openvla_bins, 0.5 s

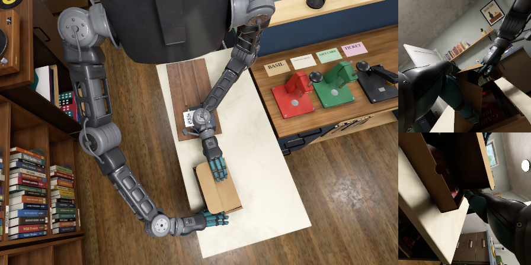R 20 391 908, 40 67 63, 87 -49 -2, 30, tips 55 104 75, 27 144 94, 4 153 102, -18 145 97. L 63 156 934, 22 86 47, -25 -41 88, 96, tips 16 12 123, 21 -108 123, 4 -106 125, -13 -107 122. Camera 1065, -2 -34 -94

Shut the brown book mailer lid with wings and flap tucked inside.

93 142 127 149 134 137 83 128 128 128 128 128 128 128 128 128 128 128 128 130 115 142 176 168 158 243 128 126 128 128 134 130 128 128 128 128 128 128
